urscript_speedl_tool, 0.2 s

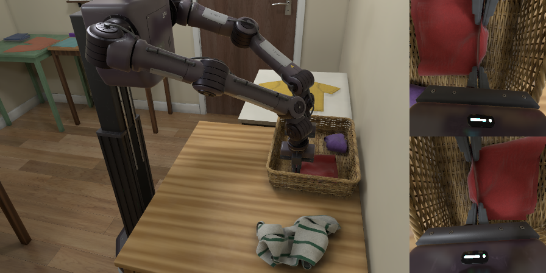R 277 787 952, 8 98 19, 95 -2 -30, 4. L 308 786 1057, -5 98 -20, -95 1 30, 3. Base. Camera 820, -4 54 84, 100 8 0

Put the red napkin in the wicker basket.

speedl(in_tool([-0.005, -0.019, 0.018, 0.04, -0.01, 0.00]), a=5) # right
rq_move(241) # right
speedl(in_tool([-0.004, 0.018, 0.021, -0.04, -0.02, -0.01]), a=5) # left
rq_move(243) # left
set_base([0.000, 0.000, 0.00])
